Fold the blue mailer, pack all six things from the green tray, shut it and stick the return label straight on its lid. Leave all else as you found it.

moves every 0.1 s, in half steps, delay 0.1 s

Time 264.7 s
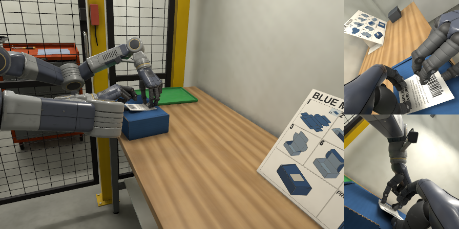C524 R462591479569558543551419528035t516519623i524569625m506570625r490541562l478540556e460567389 L479595490501600500436500576029t516475625i523431625m507431625r490460566l478461559e396577505

R493500494t499498501r500500502l501500502 Lm500499501
R488500490t499500501r500500502l500500502 Lm499499501
R483500489t499501501 Lt500500499
R483500489t500502501
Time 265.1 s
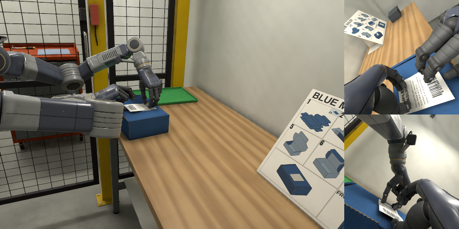C524 R460591478569559543551419529037t515518624i524569625m506570625r490541565l479539559e460567389 L479595490501600500436500576029t515475625i523431625m507431625r490460566l478461559e396577505

R483500489t500502501e500496504 Lm500498501
R483500489t500504500 Le497500503
R489498493t500503500 Lt501499500
Rt500503500
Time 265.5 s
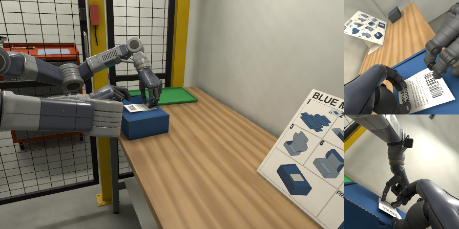C524 R456591476569559543551419529033t515521625i524569625m506570625r490541565l478539560e459567390 L479595490501600500436501577030t514476624i523431625m506432625r490460566l478461559e396576505

Rt500501500 L500514500501500502500t501497500i500501500m500500501
Lt501493499i500503499m500503499r500499498l501500499
Lt501489498i500505499m500504499r500500497l501499497
L498514501t501490498
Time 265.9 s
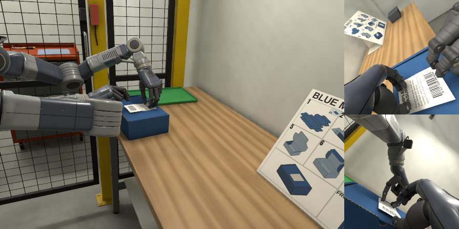C524 R455591475569559543551419529031t515524625i524569625m506570625r490541565l478539560e459567390 L479595490501600500436500577029t515476624i524432625m506432625r490460565l478461559e396576505

R502500499 Li500502500r500500497
R502500499 Lt500494499m500499500r500500497l500500498
Lt500499501i500498501m500498501l500500498
Lt500502501m500497501r500499497l500500498
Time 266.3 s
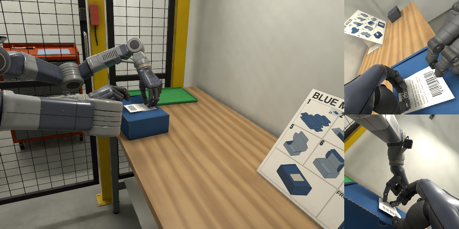C524 R456591476569559543551419529031t515523625i524569625m506570625r490541565l478539560e459567390 L479595490500600500436500577017t516469623i523437624m506436623r490460562l479460556e396576505

Lt500503501i500496501m500497501r500499499
Lt500504501m500497501r500499500l500500501
R485494489497500499500t500499500i500501500m500501500 L499500496t500505501i500496501m500497501r500500502
R456482469497502499500 L496480495r500500503l500500502
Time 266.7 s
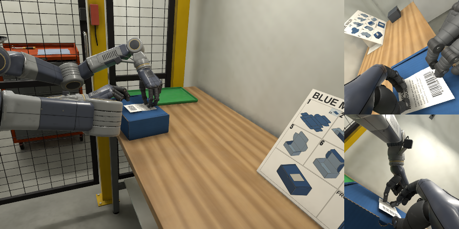C524 R455591475569559542551419529031t515523625i524570625m506570625r490541565l478539560e459567390 L479595490500600500436500577019t515469623i523436624m506435624r490459560l478460555e396576505

R456472452496504501500t500493500i500508500m500507500 L480470486i501497501l501501502
R487464438493502505500m500507500e520484473 L453478471t500503501i500498501m500498501r500500502l500500502
R518460429493502509500t500494500i500507500m500507500e537474445 L450506470i500498500r500500502l500500502
R532460426493500511500t500491500i500509500m500509500e538474430 L471532481i500499500l500500502
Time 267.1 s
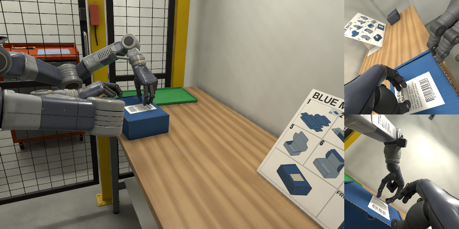C524 R451584463567563539554422532045t515517625i524577625m506577625r490541565l478539560e462564386 L472592486501600500436500577028t515475624i523431626m506431625r490459563l478460557e392580507

R534462427493500511500t500494500i500505500m500506500e535478423 L493536492r500500502
R535462429493500511500t500487500i500512500m500512500e531478418 L499520498
R533462430493500511500t500496500i500504500m500504500e524478416 Lr500500502l500500501
R536462431493502511500t501489500i500510500m500510500e520482411
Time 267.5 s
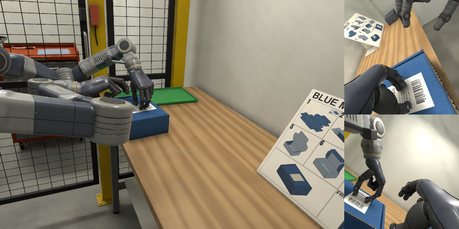C524 R457576449562569536560428535064t514507625i524587626m507587626r490541565l478539560e468560373 L471595485501600500436500577029t515476625i524431625m506431625r490459565l479461559e390582506

R536462431493502511500t501495500i500504500m500505500e514482407 L497502499
R534460432493500511500t500487500i500512500m500512500e506482404 L495480498
R524468446497500508500t500486498i500514499m500514500e502490420 L480470486
R508484471499500503500t500489498e500496460 L453478471
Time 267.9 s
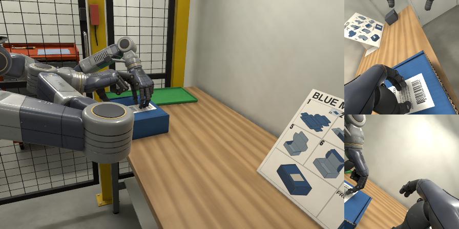C524 R465568434556576532566435538086t515496625i524597626m507597626r490541565l478539560e471556352 L470593485500600500436500577029t515475625i524431625m506431626r490459566l478461559e391581506

L446506471
L468534484
L492538495
L499522498
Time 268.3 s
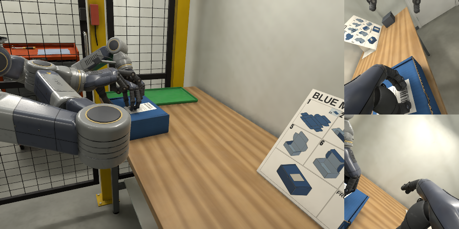C524 R465567432556576532566435538096t515488623i524606624m507606626r490541565l478539560e471555348 L462596480501600500436501577029t515475625i524431625m506431625r490459566l478461559e385587506

hold
hold
L508514505
L523512515
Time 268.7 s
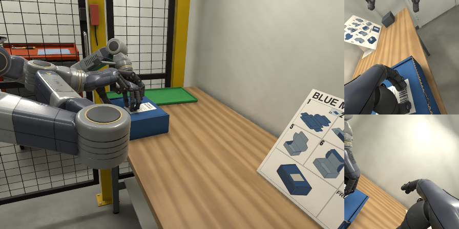C524 R465568432556576532566435538096t515488623i524606624m507606626r490541565l478539560e471555348 L462596480501600500436500577029t516476625i524431625m506431625r490459566l478461559e385587506

L536512523t498499499
L542510525
L543508524t495500499
L542506527t496500500e523472500
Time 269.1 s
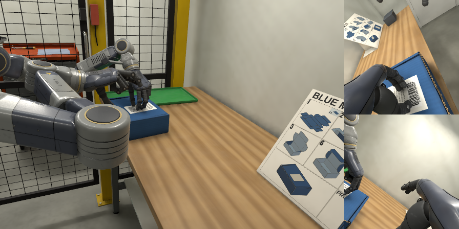C524 R465568432556576532566435538096t515488623i524606624m507606626r490541565l478539560e471556348 L471595484500600500436500577027t516475624i524432625m506433624r490459566l478461559e391582506

L540506526i500498500m500497501
L540506526i500497501
L530504518t498501501
L514506510
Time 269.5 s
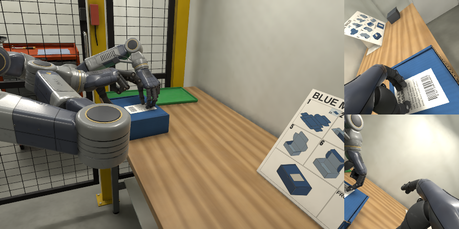C524 R465568432556576532566435538096t515488623i524606624m507606626r490541565l478539560e471555348 L478595489500600500436500577028t514475624i524431625m506432625r490459566l478461559e395577505

L504506505m500498501
Lt499501500
hold
L497488503t499503500i499498500m500497501
L491454505500498500500i499497500
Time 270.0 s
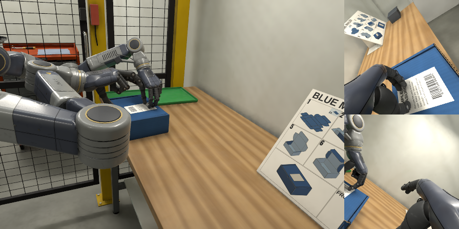C524 R465568432556576532566435538096t515488623i524606624m507606626r490541565l478539560e471555348 L479595489500600500436500577030t514475624i524430626m506430625r490459566l478461559e396576505

L472434517500490500500t501508500i500492500m500492500
L446446533500482500500i500494500m500494500
L429462548500476500500t501506500i501495500m500495500e444506532
L424472554500474500500t501509500i500492500m500492500e437508532
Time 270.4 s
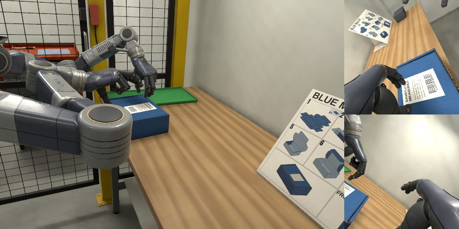C524 R466568432556576532566435538096t515488623i524606624m507606626r490541565l478539560e471555348 L471584495500600500429500570044t515483624i523423626m506423626r490459566l478461559e393574509

L427474555500472500500t500506500i500494500m500494500
L428474553500472500500t500513500i500488500m500488500
L427474551500474500500t500504500i500496500m500496500
L425474552501474502500t500511500i500490500m500490500e445498519
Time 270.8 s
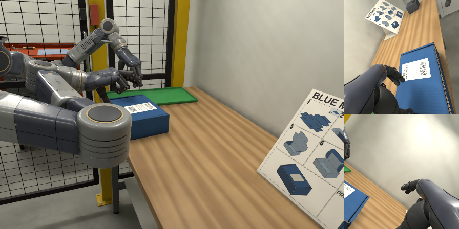C524 R465568432556576532566436538096t515488623i524606624m507606626r490541565l478539560e471555348 L455578508501600500416501554064t515493625i524413626m506413626r490459566l478461559e379576515

L426472554501474502500t500505500i500495500m500495500e436488522
L426472554500474500500t500513499i500487499m500487499e424476525
L443478541500480500500t500514498m500486499e440480516
L472490517
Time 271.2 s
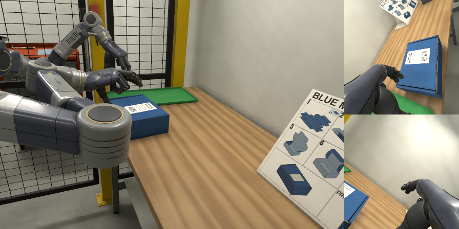C524 R465568432556576532566435538096t515488623i524606624m507606626r490541565l478539560e471555348 L440573520501600500407501536085t515503624i524402626m506403626r490459566l478461559e364575519

Li500495499
L501500497501500502500i500496499
hold
Li500498500
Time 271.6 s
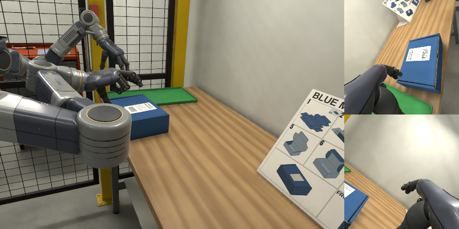C524 R466568432556576532566436538096t515488623i524606624m507606626r490541565l478539560e471555348 L438572521500600500406500534096t515512623i524396624m506394625r490459566l478461559e361574520

hold
hold
hold
hold
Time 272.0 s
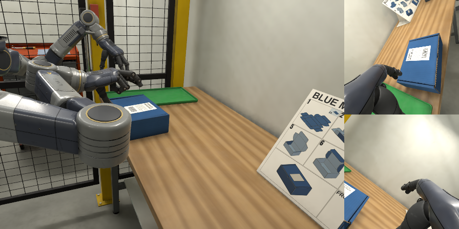C524 R465568432556576532566435538096t515488623i524606624m507606626r490541565l478539560e471555348 L438572521500600500406500534096t515512623i524394624m506394625r490459566l478461559e361573520

hold
L499498496
hold
hold
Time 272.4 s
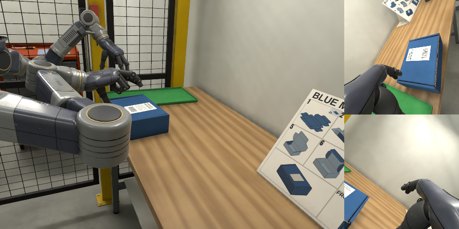C524 R465568432556576532566435538096t515488623i524606624m507606626r490541565l478539560e471555348 L438572521500600500406500534096t515512623i524394624m506394625r490459566l478461559e361573520

hold
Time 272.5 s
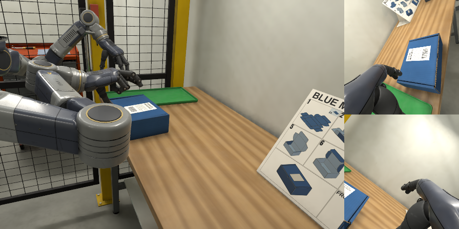C524 R465568432556576532566435538096t515488623i524606624m507606626r490541565l478539560e471555348 L438572521500600500406500534096t515512623i524394624m506394625r490459566l478461559e361573520

hold
hold
hold
hold
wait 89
done
